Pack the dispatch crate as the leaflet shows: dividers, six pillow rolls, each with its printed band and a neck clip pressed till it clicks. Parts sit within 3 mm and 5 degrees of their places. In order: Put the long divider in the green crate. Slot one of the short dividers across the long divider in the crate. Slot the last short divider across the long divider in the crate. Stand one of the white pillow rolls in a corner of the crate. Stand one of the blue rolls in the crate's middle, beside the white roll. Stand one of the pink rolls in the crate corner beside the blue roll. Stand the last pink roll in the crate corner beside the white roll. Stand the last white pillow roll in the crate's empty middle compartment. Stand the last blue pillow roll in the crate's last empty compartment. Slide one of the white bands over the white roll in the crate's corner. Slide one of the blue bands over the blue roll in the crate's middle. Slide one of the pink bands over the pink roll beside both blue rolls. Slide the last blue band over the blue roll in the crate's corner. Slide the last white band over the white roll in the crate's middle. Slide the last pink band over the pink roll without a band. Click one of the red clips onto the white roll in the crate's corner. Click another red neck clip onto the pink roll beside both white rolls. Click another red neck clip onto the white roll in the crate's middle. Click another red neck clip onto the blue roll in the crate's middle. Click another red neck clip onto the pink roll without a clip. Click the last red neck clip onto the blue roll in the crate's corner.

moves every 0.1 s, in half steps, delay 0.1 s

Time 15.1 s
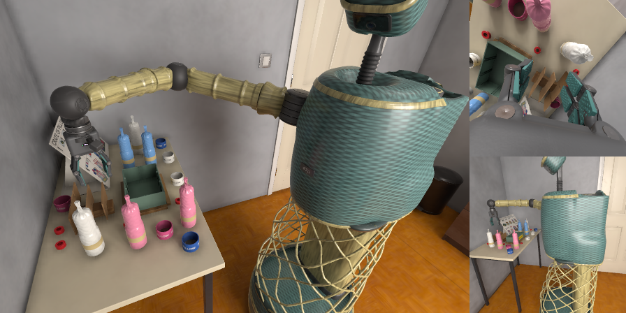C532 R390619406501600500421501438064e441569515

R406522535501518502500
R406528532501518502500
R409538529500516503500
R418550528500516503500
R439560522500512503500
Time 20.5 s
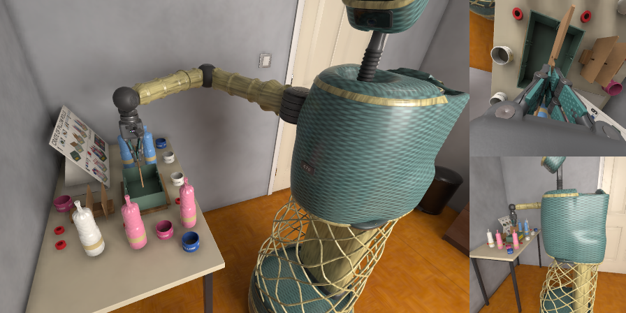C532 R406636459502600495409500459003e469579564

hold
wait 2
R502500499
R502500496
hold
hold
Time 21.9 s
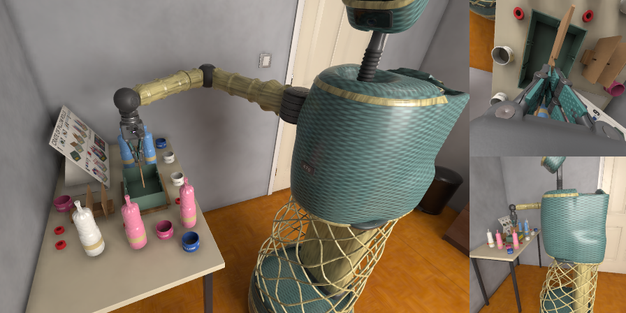C532 R406636459503600495409500459003e469579564

R504514495e500512500
R506530491e497520500
R504530492e499514498
R502520496498500501500
R500514500
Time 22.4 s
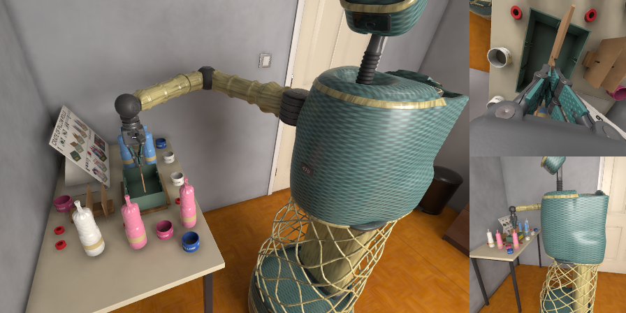C532 R407642458503600495409500459003e468582563

R498516504
R496524505
R499532506
R500544503502500499500
R500552500504498502500
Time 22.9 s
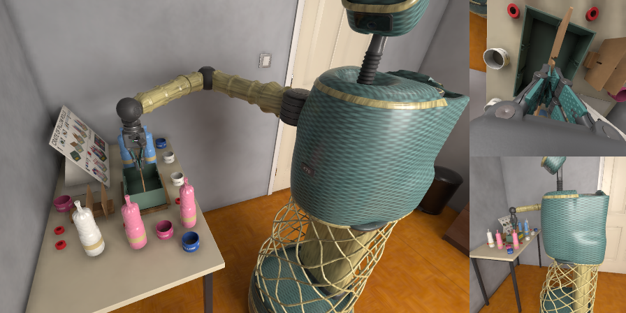C532 R407646458502600495409499459004e468582563

R500566503507500502500
R498578507508500501500
R497580510
R499564506502500499500
R501550502
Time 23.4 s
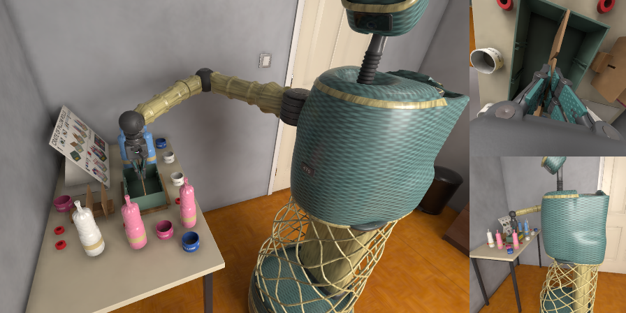C532 R407657457500600500409500459004e466584561

R500540500
hold
hold
R501506502
R501480502498498497500
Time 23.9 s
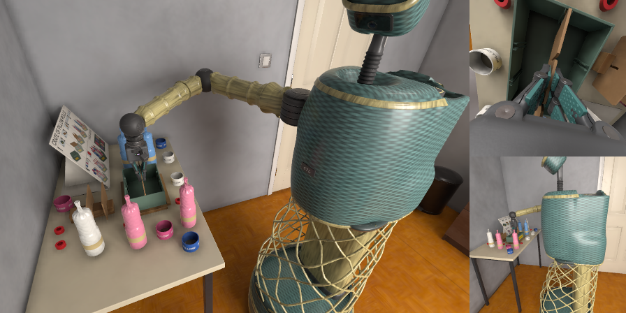C532 R407658457499600500409499459003e466584560

R500466503492498496500
R500462507489500496500
R499468511482500493500
R494472512477500490500
R494472512476500488500
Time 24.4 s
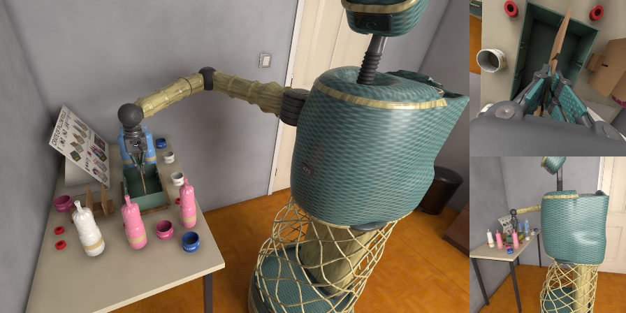C532 R407650459505599489409500458003e469583564

R496472511474500489500
R499474506476500491500
R501478502480500490500
R502486493483500491500
R504494492485500494500
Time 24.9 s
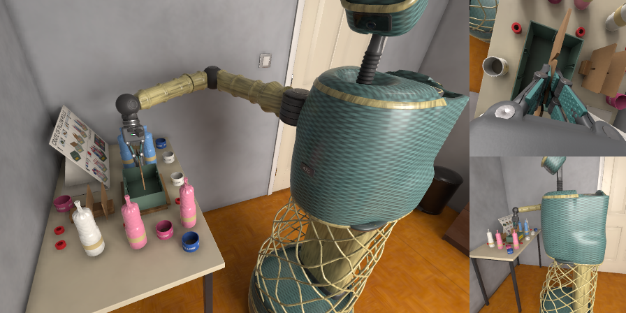C532 R406644460514594468409500459003e475583570

R506500491489500496500
R506502491492500496500
R504502492496500498500
R502502496
hold
